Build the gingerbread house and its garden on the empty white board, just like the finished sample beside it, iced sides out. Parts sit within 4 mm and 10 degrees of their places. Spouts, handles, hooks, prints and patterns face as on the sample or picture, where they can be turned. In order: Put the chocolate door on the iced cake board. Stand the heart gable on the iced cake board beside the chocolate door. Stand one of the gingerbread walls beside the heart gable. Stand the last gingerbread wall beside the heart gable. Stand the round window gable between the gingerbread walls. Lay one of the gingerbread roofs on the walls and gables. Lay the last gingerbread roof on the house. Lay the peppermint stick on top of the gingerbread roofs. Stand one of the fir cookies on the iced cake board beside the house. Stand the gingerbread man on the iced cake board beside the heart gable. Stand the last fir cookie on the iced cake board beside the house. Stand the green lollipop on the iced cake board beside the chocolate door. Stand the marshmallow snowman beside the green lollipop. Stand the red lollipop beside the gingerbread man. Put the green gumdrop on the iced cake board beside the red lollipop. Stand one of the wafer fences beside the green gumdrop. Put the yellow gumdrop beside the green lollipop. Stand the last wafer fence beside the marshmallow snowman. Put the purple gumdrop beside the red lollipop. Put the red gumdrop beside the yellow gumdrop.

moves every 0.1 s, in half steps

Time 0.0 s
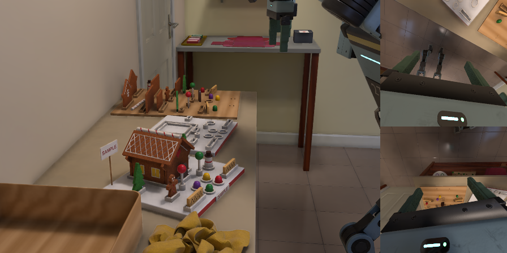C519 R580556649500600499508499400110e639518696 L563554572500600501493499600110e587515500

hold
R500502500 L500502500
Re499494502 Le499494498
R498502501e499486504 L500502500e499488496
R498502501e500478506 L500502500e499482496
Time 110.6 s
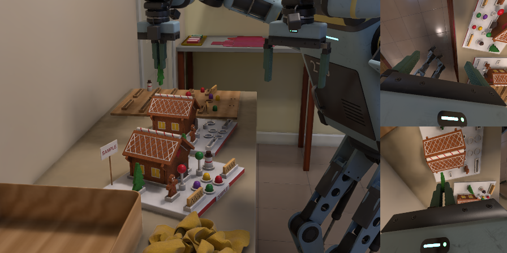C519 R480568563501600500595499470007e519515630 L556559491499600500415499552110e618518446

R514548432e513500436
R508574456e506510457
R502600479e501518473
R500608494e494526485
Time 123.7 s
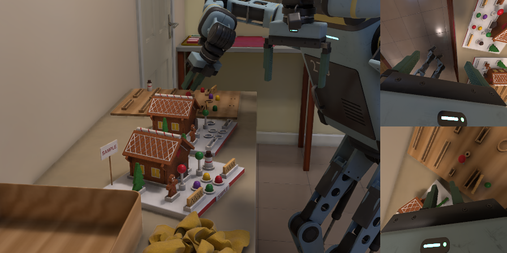C519 R496597622453585522578528556030e525532683 L556559491499600500415499552110e618518446

R452502609488548480500
R453504607486550481500
R453500605484550482500
R453500605483550484500
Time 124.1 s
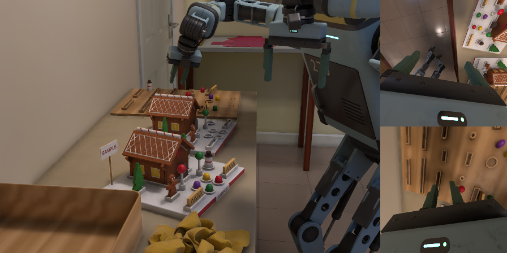C519 R486597645475593526596520521030e535536698 L556559491499600500415499552110e618518446

R451500605481550485500e530506533
R450500604482550487500
R450500602480548489500
R449500600479546493500
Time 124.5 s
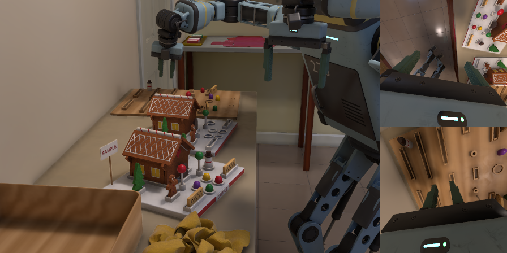C519 R475597667493598518598510483030e540538704 L556559491499600500415499552110e618518446

R448500602480542495500
R446498603482540497500
R446500601484536496500
R448500594485532500500e477494479
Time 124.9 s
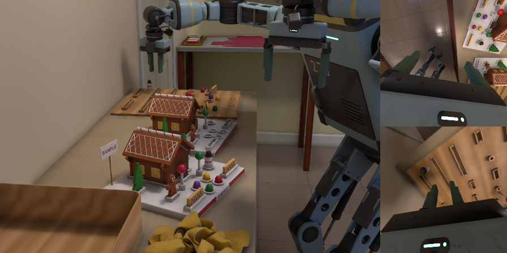C519 R463597689500600505589503455030e540539703 L556559491499600500415499552110e618518446

R455504583490524501500e471496473
R463506567494516502500
R476516540496510501500
R487518520
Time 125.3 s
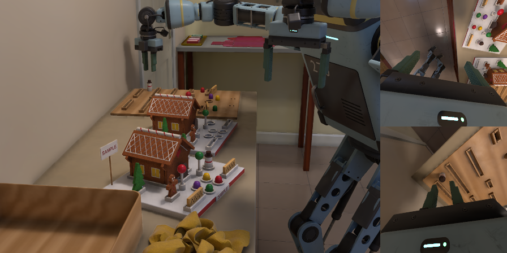C519 R456599701500600500583500445030e534540698 L556559491499600500415499552110e618518446

hold
hold
hold
hold
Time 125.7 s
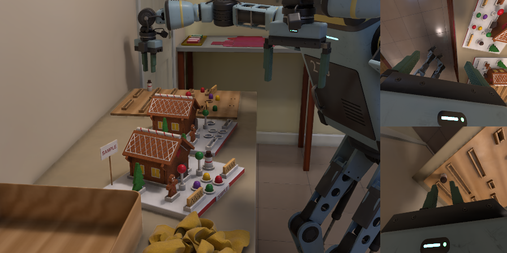C519 R456600702499600500583501445030e534540697 L556559491499600500415499552110e618518446

R498516499
R497532497
R497546497
R498554499
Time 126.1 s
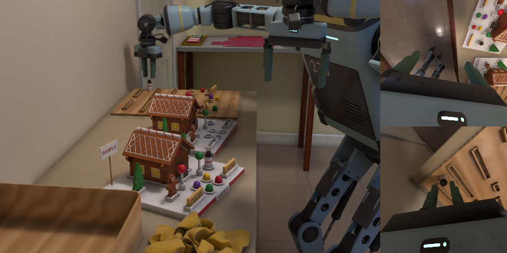C519 R455608701499600500583501445030e533543696 L556559491499600500415499552110e618518446

R499554498
R499548498
R500536500
R500524500
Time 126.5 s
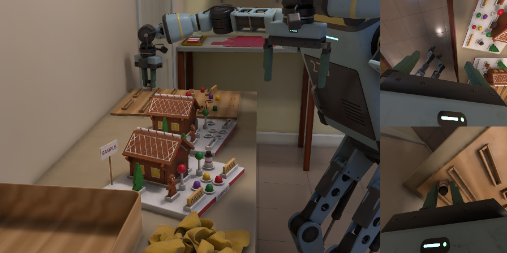C519 R455617701500600500583500445030e532547695 L556559491499600500415499552110e618518446

R500510500
hold
R500500500
R500500500500500500490
hold
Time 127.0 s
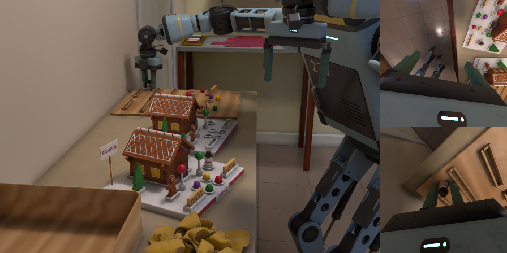C519 R455618701499600500583500445028e531547695 L556559491499600500415499552110e618518446

hold
hold
hold
hold
R500482500
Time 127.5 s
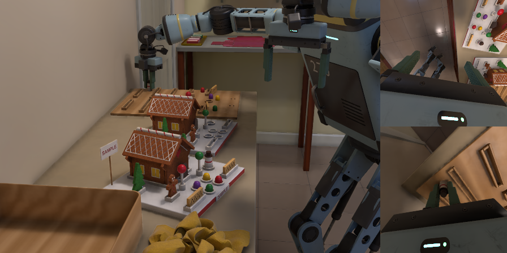C519 R455618701500600500583500445020e531547695 L556559491499600500415499552110e618518446

R499464498
R504452491500496500500
R513452480499492498500
R528462451499484498500
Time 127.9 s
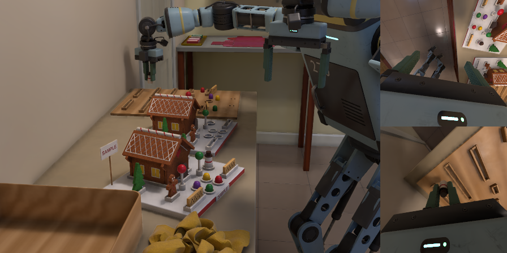C519 R457608698500600500586500448020e534544697 L556559491499600500415499552110e618518446

R541474424500476500500
R552482404500468500500
R556486397500462500500e528490525
R559490392499458498500e519490515
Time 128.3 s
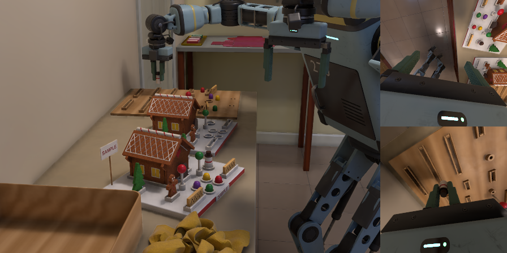C519 R468604677499600501596501471020e541541704 L556559491499600500415499552110e618518446

R559490392499454498500e508492506
R559490392499450498500
R559490392498448499500
R559492392498446499500
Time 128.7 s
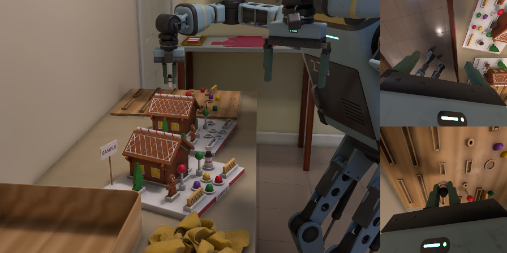C519 R481601654499600500600501508020e541540705 L556559491499600500415499552110e618518446

R558490390499446498500
R558488390499446498500e468486469
R559488392499446498500e467480466
R559488392499446498500e463480458
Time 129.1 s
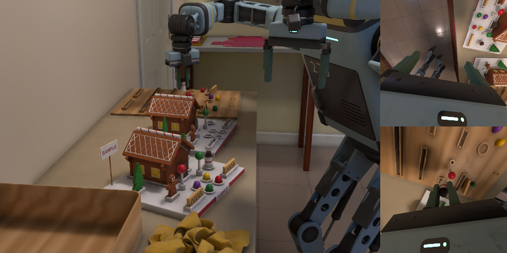C519 R495599631500600500589500546020e535538699 L556559491499600500415499552110e618519446

R557486392498448501500e457484446
R559490392499452498500e456482442
R559490392499456498500
R555492395498460499500
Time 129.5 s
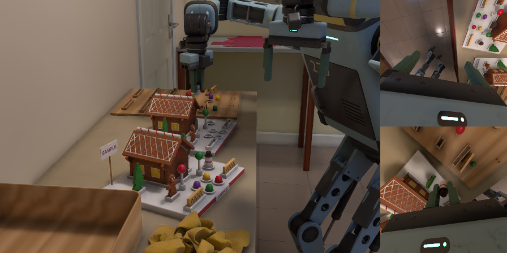C519 R507596608501600500567500574020e526533686 L556559491499600500415499552110e618518446

R554502399498464499500
R545518418500470500500
R533536441500478500500e475506441
R516558468500486500500e484518465
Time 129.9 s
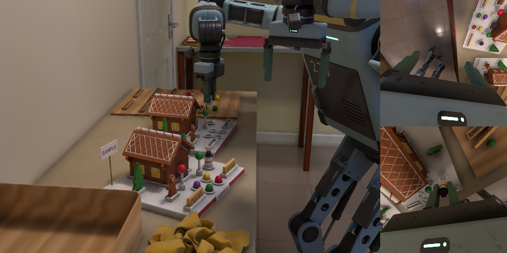C519 R516602592501600500551500586020e518533670 L556559491499600500415499552110e618518446

R506568490498492501500e491528484
R500558500
R499538502
R500520500
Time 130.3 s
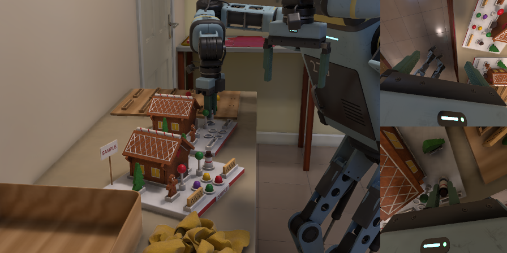C519 R517613592501600499549500587020e517539668 L556559491499600500415499552110e618518446

hold
hold
hold
R499504502
R499506502
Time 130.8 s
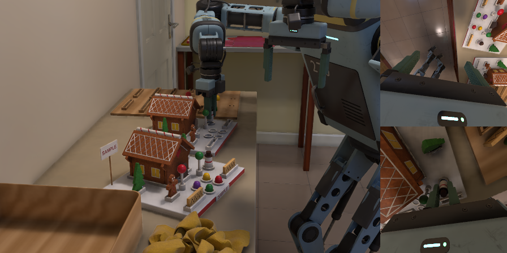C519 R517613592501600499549500587020e517539668 L556559491499600500415499552110e618518446

R501510502
R500512500
R500512500
R500510500
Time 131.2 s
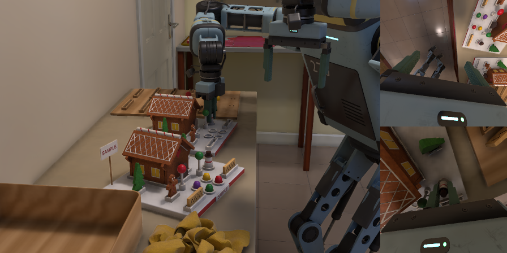C519 R517616592501600499549500587020e517541668 L556559491499600500415499552110e618518446

hold
hold
hold
R500500500500500500509
hold
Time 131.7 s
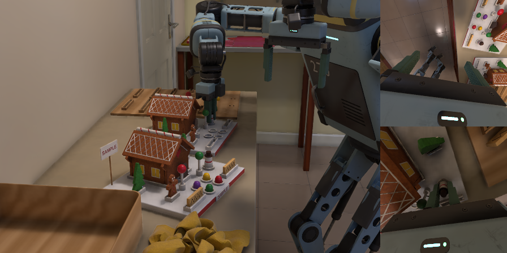C519 R517616592501600499549500587024e517541668 L556559491499600500415499552110e618518446

hold
hold
R500492500
R500476500
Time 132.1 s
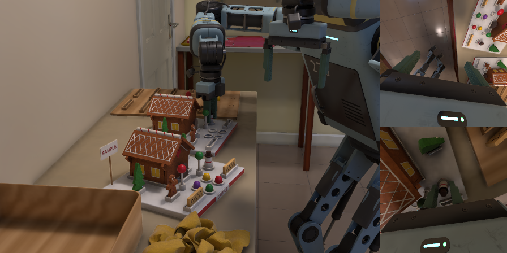C519 R517615592501600499549500587029e517541668 L556559491499600500415499552110e618518446

R498458501
R500446500
R497448511500502500500
R489458528500508500500
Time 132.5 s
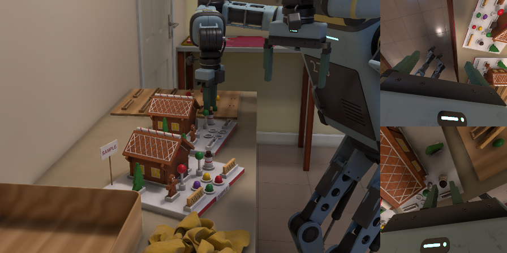C519 R516604594500600499550501587029e518536670 L556559491499600500415499552110e618518446

R478466554500518500504
R469466582500528500500e538484574
R464466600500538500500
R459464605500544500500
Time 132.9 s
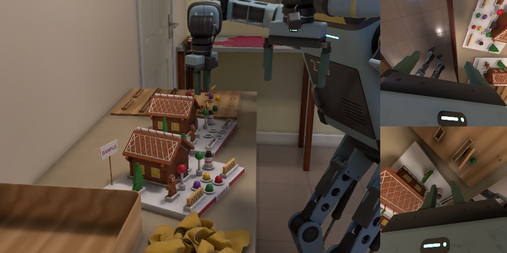C519 R509597612500600499569501573033e526533685 L556559491499600500415499552110e618518446

R460468607502546499500
R457468606502544499500
R461482598500538500500
R467500582500528500500
